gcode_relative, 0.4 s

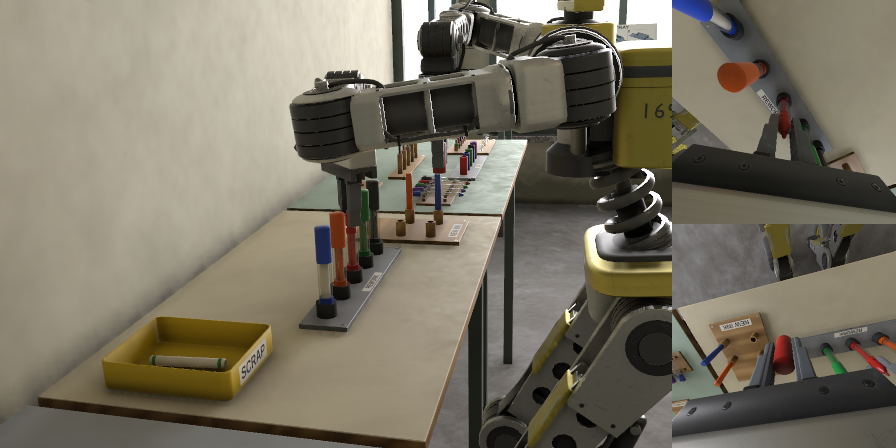R 265 -156 182, 0 -1 -100, 3 100 -1, 23. L 390 13 119, 0 0 -100, 66 -75 0, 17. Base. Camera 73 1201 464, 27 -92 -28, -96 -26 -5

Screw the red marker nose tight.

T1 G91 G1 X0.0 Y0.0 Z0.0 A0.0 B0.0 C0.0 S0.0
T2 G91 G1 X0.0 Y-0.1 Z0.0 A0.0 B0.2 C-50.6 S0.0
